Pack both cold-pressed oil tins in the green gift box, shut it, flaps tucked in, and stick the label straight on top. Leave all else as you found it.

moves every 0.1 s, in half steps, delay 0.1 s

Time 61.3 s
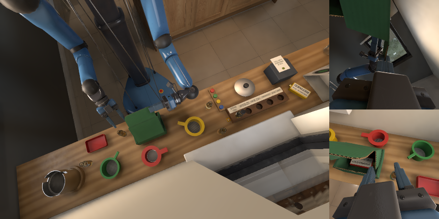C572 R417691291542567439429482432057e358668398 L458683306407500463523421442002e478667397

R502474499518446542506 L494536519425500471500
R528482502516448543500 L495538514421500468500
R555492507516448543505 L497540510421500468500
R573498512518448542500 L499540506421500468500
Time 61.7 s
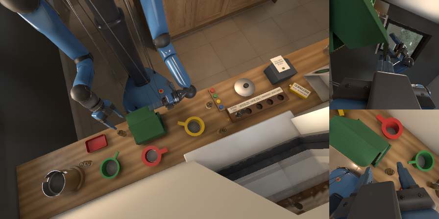C572 R421686291536588468474476406069e370670375 L457692310407500463499400502002e477668400

R581498513518450542506 L501538502423500469500
R584498511514450539500 L502534496430500471500
R581502510510450535500 L504528492438500476500
R573514509508456531500 L504520492449500480500
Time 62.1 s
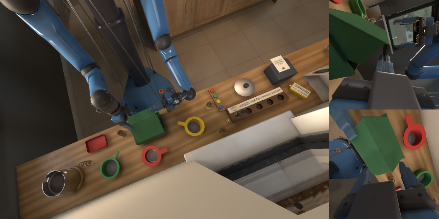C572 R439687294516598488518485403075e386665357 L457700309407500463480417551002e479667396

R557526508506464525497 L504514495459500485500
R534540505507478517500 L502510496472500488500
R510550503507492510492 L500504497483500493500
R498552501506500505500 L502500499
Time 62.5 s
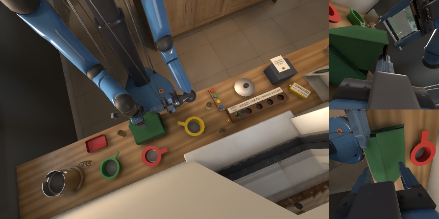C572 R448695295503600495537495407067e393662352 L458703308407500463473432568002e481666393

R497546500504500502500
R499526498501500502500
R500508500
hold
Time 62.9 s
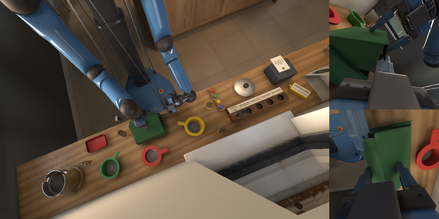C572 R447701295501600497537497407067e393662352 L458702308407500463473432569002e481666393

hold
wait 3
L500498503
hold
hold
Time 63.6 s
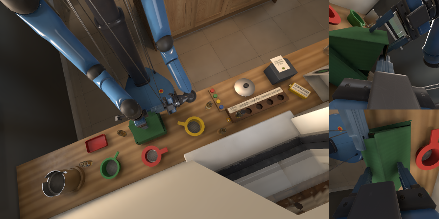C572 R447701295501600497537497407067e393662352 L458702308407500463473432569002e481666393

L501498502498500501510
hold
hold
hold
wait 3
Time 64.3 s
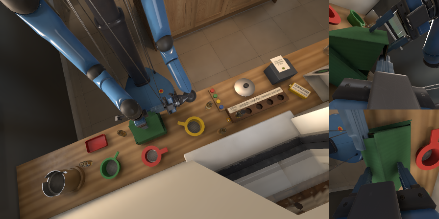C572 R447701295501600497536497407067e393662352 L458702308407500463473432569002e481666393

hold
hold
L515498507499500498500
L541496515
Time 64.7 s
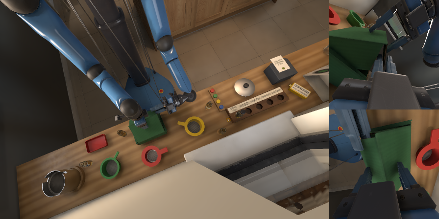C572 R447701295501600497537497407067e393662352 L458702308407499463473433569012e481666393

L556496502510492493500
L558496468529480482488
L550496439543470471500
L541496424550464467500
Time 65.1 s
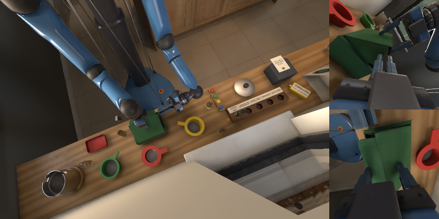C572 R447701295501600497537497407067e393662352 L471701303414519453456426551012e482666396

L531502413550462467500
L519510407547464469500
L499522410537472476500
L474536415521482485500
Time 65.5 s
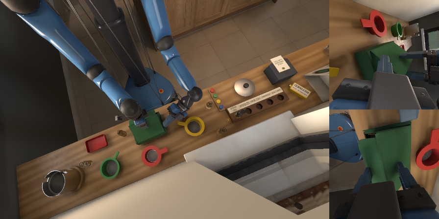C572 R447701295501600497537497407067e393662352 L476702286433551446433427515000e481665391

L456548428510492493500
L446550443
L451544466
L464536494
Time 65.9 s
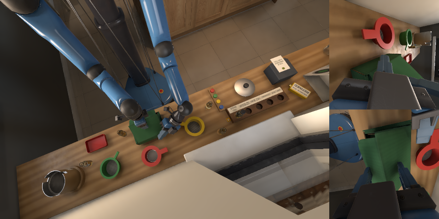C572 R447701295501600497537497407067e393662352 L465713271438558447429430506000e480659377

R500500500 L479524508
hold
L498502504
hold
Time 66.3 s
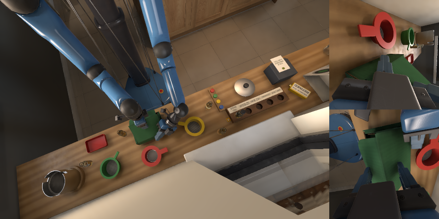C572 R447701295501600497537497407067e393662352 L463716272438558446429430506000e479660377

R500500500500500500489
R502502499496500498500
R504504495492500496490
R504506495485498493500
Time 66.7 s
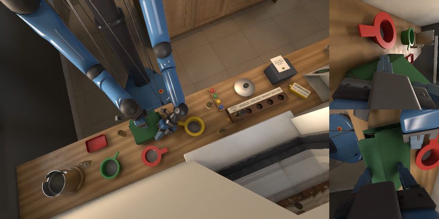C572 R447701295502600496537495407067e393662353 L463716272439558446429430506000e479660378

R502508496479498491486
R500510497476500490500
R500512497476500490500 L498502501
R502510499480500492500
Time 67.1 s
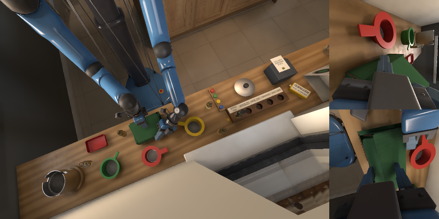C572 R448703294509597479536477410050e387666360 L463716272438558447429430506000e479660378

R500508500485500493500
R500508500489500495500
R500508500490500497500
R498510501490500497500
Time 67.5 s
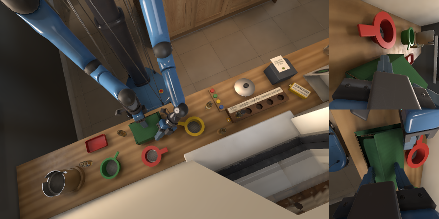C572 R448704294512595471535468412050e384667364 L463716272438558447429430506000e479660377

R500512503489500495500
R500514503486500495500
R498516504485500493500
R498518504483500493500 L512488506
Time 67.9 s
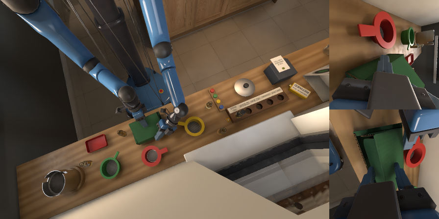C572 R448707295515591462534459415050e381669368 L463716272438558447429430506000e479660378

R498518504483500493506 L532468514
R498514504495500496500 L550454525500494503500
R497508507514500505512 L560448538499488506500
R495504511525500511500 L563450553500480507500
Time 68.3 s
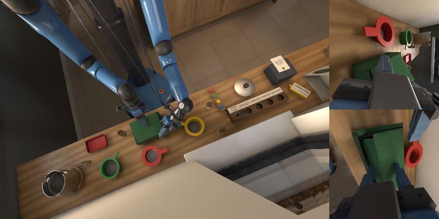C572 R447709296517589458533455417055e377669371 L472707278440557444430429503000e480663385

R497506512532500514500 L564454562499474508500
R497506512534500513500 L565460569498472511500
R495510511534500513500 L567464570498472511510
R496514508528500512500 L572472569498472511507
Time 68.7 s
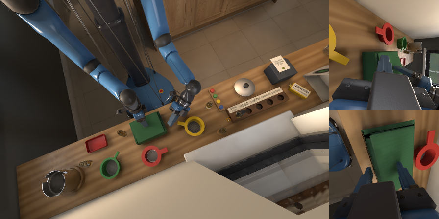C572 R446711298508598481536479409063e384667364 L487698293449553432436424489000e477668402

R497516507521500509500 L576480568498472511508
R496518505515500507500 L580488566498472511500
R498518504510500503500 L583496564498472511500
R498516501 L586498564497474510500
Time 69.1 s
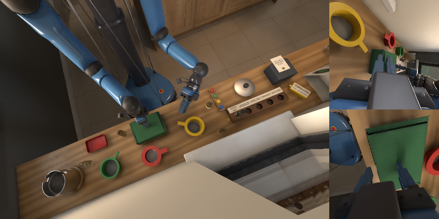C572 R446714299503600492537492408063e387666360 L504696307460548422446419478006e474670412

R498514501503500500500 L586500564497474510505
R500512500 L586500564499474508500
R500508500 L586500564500474510503
R500504500 L586502564500472510500
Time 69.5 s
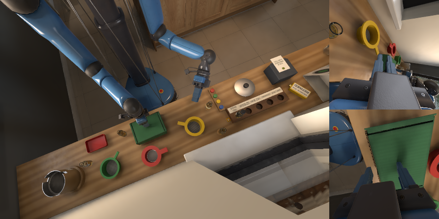C572 R446716299503600494537493408063e388666359 L523695322473545415457415469014e472670416

L586502564497472510503
R500486500 L587502566497474510500
R499460498500500500487 L588500565500474510503
R489442488496500498500 L588500565500472510500
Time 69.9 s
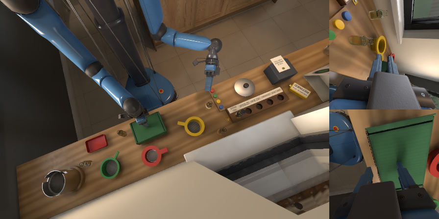C572 R446714299503600494537493407063e388666359 L539696335485542410469412464020e473670416

R470440475490500497469 L588502567500472510500
R451452459484500494500 L588502567499474508500
R439464446480502492460 L588500567499474508505
R434472442477502492463 L588500567500472510500
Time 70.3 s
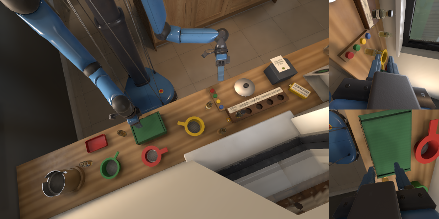C572 R438703292507599485537483409043e385666360 L558696349500541409483410460025e478670416

R432474440477500492464 L588500567500472510503
R439476446480500492500 L588500567499472508500
R449478453481500494500 L587502570499472508503
R465486469486500495500 L587502570500474510500
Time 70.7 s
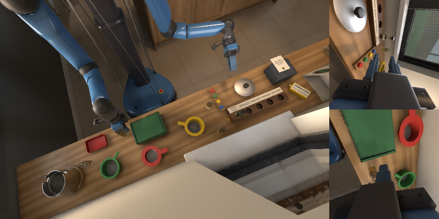C572 R423697279513594468535465413000e377668363 L579696366518540410500409459031e489668418

R485494486 L587500570500474510500
R496500498498500501500 L580500563499474508500
L569502554500478507500
R501500502 L547502538501486504500
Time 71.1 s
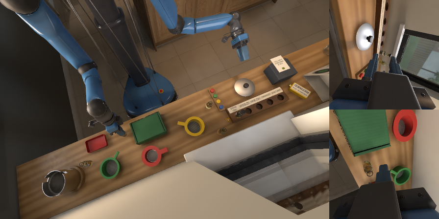C572 R421696277514593465535462414000e376668364 L595696379530541414512409461031e497666421

L519500516501494502503
hold
L499498498500498500500
hold
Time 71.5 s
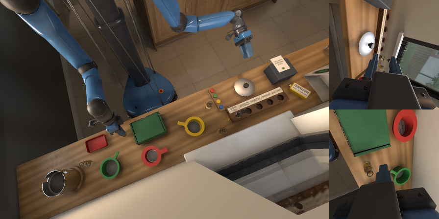C572 R421696277514593465535462414000e376669364 L599697382533542415516409461034e500664422

hold
hold
B500501500
B500507500
B500516500
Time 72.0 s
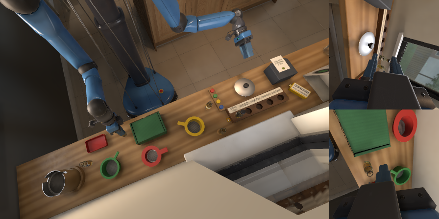C572 R421696277514593465535463414000e377669364 L599696382533542415516409461034e501664423

B501526500
B501535500
B501542500
B501547500
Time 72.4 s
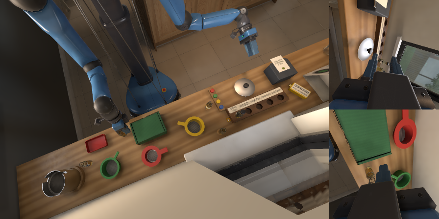C572 R432696282514593465534463414000e391669369 L610696386533542415515409461034e515664427

B501548500
B501548499
B501545499
B501541500
